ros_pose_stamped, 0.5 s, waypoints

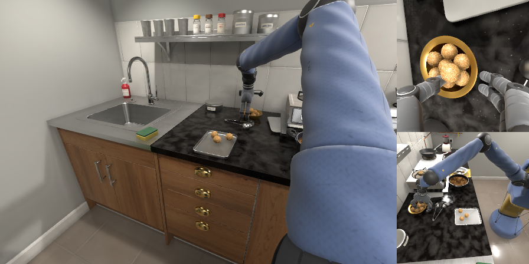R 681 -1007 43, 11 -26 -96, -38 88 -28, 73, tips 0 -48 176, 15 46 178, -15 47 178. Base. Head -43 26. Camera 121 -71 422, 66 -61 -44, -68 -73 0
pose: {position: {x: 0.6809, y: -1.0073, z: 0.0427}, orientation: {x: -0.201, y: 0.969, z: -0.141, w: 0.027}}
gripper: {position: 0.0725}
thumb: {thumb_x: 0.0000, thumb_y: -0.0483, thumb_z: 0.1765}
index: {index_x: 0.0152, index_y: 0.0465, index_z: 0.1784}
middle: {middle_x: -0.0152, middle_y: 0.0469, middle_z: 0.1783}
base: {forward: 0.0000, left: 0.0000, turn_left: 0.000}
head: {pan: -0.751, tilt: 0.449}

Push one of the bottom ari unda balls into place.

pose: {position: {x: 0.6906, y: -1.0027, z: 0.0507}, orientation: {x: -0.201, y: 0.969, z: -0.140, w: 0.026}}
gripper: {position: 0.0728}
thumb: {thumb_x: 0.0000, thumb_y: -0.0475, thumb_z: 0.1769}
index: {index_x: 0.0152, index_y: 0.0468, index_z: 0.1785}
middle: {middle_x: -0.0152, middle_y: 0.0472, middle_z: 0.1783}
head: {pan: -0.749, tilt: 0.451}
